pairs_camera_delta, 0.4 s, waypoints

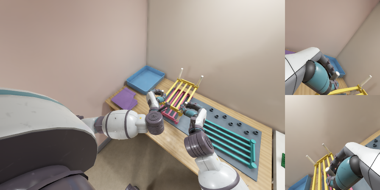R 257 66 635, -32 -37 87, 94 -27 23, 13, tips 24 40 152, 31 73 154, 6 74 154. L 126 -5 697, 64 -24 73, 70 57 -43, 13, tips 24 -43 153, 29 -77 155, 7 -76 154. Base. Camera 758, 0 -66 -75

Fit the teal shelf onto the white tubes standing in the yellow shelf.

R: position x=+28 y=-3 z=-33 rotation rx=-3.1 ry=+0.3 rz=-6.3 grip=+15 thumb thumb_x=-3 thumb_y=-7 thumb_z=+1 index index_x=-1 index_y=+8 index_z=+0 middle middle_x=-1 middle_y=+7 middle_z=+1 | L: position x=-3 y=-21 z=-30 rotation rx=-0.5 ry=+0.1 rz=-0.1 grip=+12 thumb thumb_x=-3 thumb_y=+8 thumb_z=+0 index index_x=+0 index_y=-4 index_z=+0 middle middle_x=-1 middle_y=-5 middle_z=+0 | base forward=+0 left=+0 turn_left=+0.0
